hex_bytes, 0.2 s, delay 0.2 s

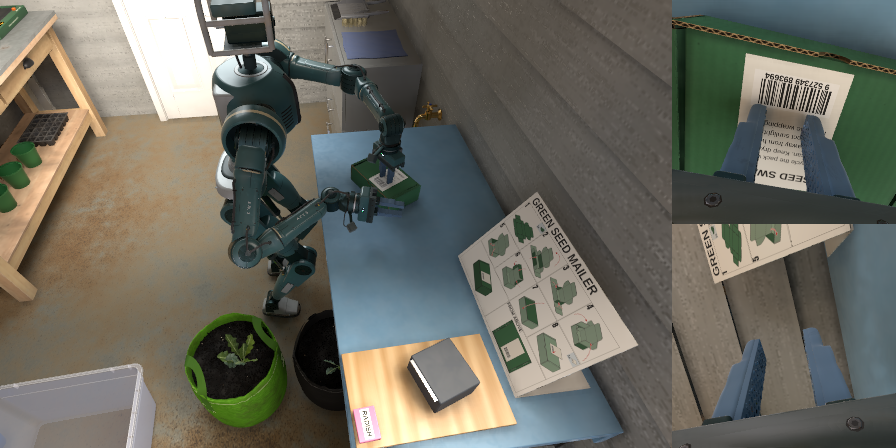R 188 852 791, 99 4 -16, -4 100 1, 30. L 168 889 978, 2 100 1, -54 0 84, 28. Base. Camera 975, 0 76 65, 100 0 0

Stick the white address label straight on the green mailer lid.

800800800800800800B918038047F5800800800BDF800800800
